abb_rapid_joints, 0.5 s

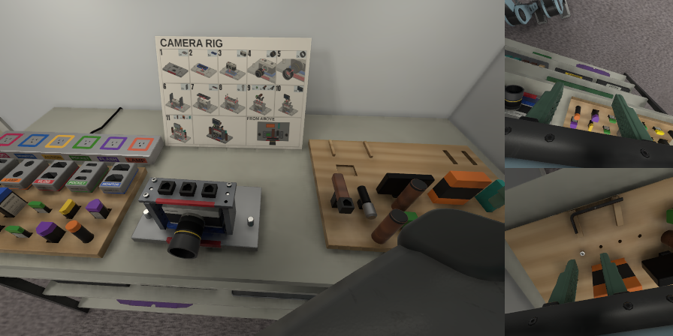R joints 119 129 -85 121 -87 93 -154, 188 -600 112, 2 0 -100, 56 83 1, 32. L joints 155 62 -93 125 -61 103 -139, 367 272 270, 0 0 -100, 42 91 0, 70. Torso joints 364. Base. Head -27 47. Camera 201 -36 465, 61 -31 -73, -45 -89 0
T_ROB_R: MoveAbsJ [119.4,129.1,-85.0,121.2,-87.1,92.5,-154.0], vmax, fine, tool0;
T_ROB_R: g_MoveTo 32.5;
T_ROB_L: MoveAbsJ [154.6,62.0,-93.1,125.2,-60.6,102.7,-139.0], vmax, fine, tool0;
T_ROB_L: g_MoveTo 69.7;
Set_torso [363.7];
Set_base [0.0,0.0,0.0];
Set_head [-26.6,46.5];

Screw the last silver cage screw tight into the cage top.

T_ROB_R: MoveAbsJ [120.3,129.4,-96.4,118.7,-93.1,83.4,-158.9], vmax, fine, tool0;
T_ROB_L: MoveAbsJ [154.7,61.9,-93.1,125.1,-60.5,102.8,-139.0], vmax, fine, tool0;
Set_base [0.2,0.2,0.0];
